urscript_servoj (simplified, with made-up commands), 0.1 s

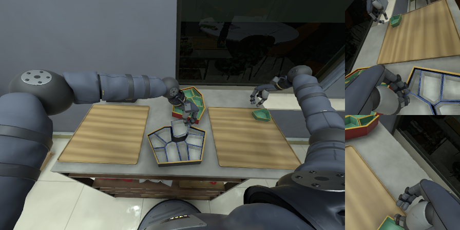R joints 31 63 -5 59 72 -81 -26, 497 -621 877, -22 10 -97, 98 6 -21, 14, tips 15 33 124, 24 62 126, 6 61 125, -10 40 66, -21 39 59. L joints 99 -5 -111 78 112 -42 -2, 449 -187 901, -15 11 -98, -20 97 14, 0, tips 15 -39 124, 24 -53 125, 6 -53 125, -10 -42 56, -22 -42 51. Torso joints 661. Base. Head -16 49. Camera 125 -21 1369, 63 -18 -75, -27 -96 0
right: servoj([0.5491, 1.0950, -0.0958, 1.0340, 1.2501, -1.4181, -0.4465])
right: rq_move(218)
right: set_thumb([0.015, 0.033, 0.124])
right: set_index([0.024, 0.062, 0.126])
right: set_middle([0.006, 0.061, 0.125])
right: set_ring([-0.010, 0.040, 0.066])
right: set_little([-0.021, 0.039, 0.059])
left: servoj([1.7206, -0.0788, -1.9386, 1.3611, 1.9535, -0.7345, -0.0296])
left: rq_move(255)
left: set_thumb([0.015, -0.039, 0.124])
left: set_index([0.024, -0.053, 0.125])
left: set_middle([0.006, -0.053, 0.125])
left: set_ring([-0.010, -0.042, 0.056])
left: set_little([-0.022, -0.042, 0.051])
set_torso([0.661])
set_base([0.000, 0.000, 0.0000])
set_head([-0.2714, 0.8537])

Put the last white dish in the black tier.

right: servoj([0.5492, 1.1166, -0.0771, 0.9534, 1.2574, -1.4061, -0.4930])
right: rq_move(217)
right: set_thumb([0.015, 0.032, 0.125])
right: set_ring([-0.010, 0.041, 0.065])
right: set_little([-0.021, 0.040, 0.059])
left: servoj([1.7191, -0.0789, -1.9392, 1.3600, 1.9533, -0.7340, -0.0311])
left: set_thumb([0.016, -0.053, 0.119])
left: set_index([0.022, -0.048, 0.123])
left: set_middle([0.006, -0.046, 0.122])
left: set_ring([-0.011, -0.042, 0.057])
left: set_little([-0.021, -0.041, 0.052])
set_base([0.000, 0.000, -0.0002])
